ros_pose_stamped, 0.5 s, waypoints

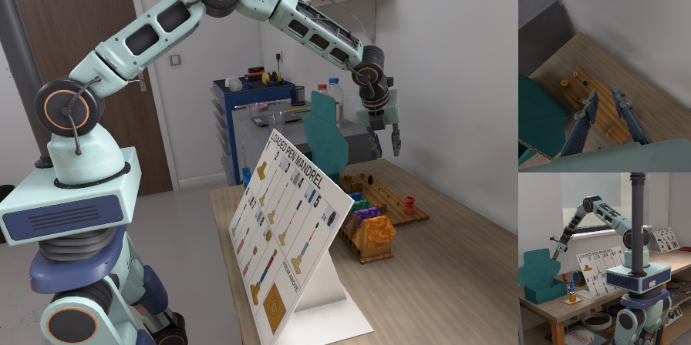R 759 61 161, 41 32 -85, 78 -60 15, 32. Base. Camera 237 -737 501, 18 90 -39, 97 -23 -9
pose: {position: {x: 0.7595, y: 0.0606, z: 0.1611}, orientation: {x: -0.855, y: -0.443, z: -0.266, w: 0.049}}
gripper: {position: 0.0319}
base: {forward: 0.0000, left: 0.0000, turn_left: 0.000}

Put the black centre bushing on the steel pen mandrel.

pose: {position: {x: 0.7591, y: 0.1339, z: 0.0787}, orientation: {x: -0.763, y: -0.497, z: -0.344, w: 0.231}}
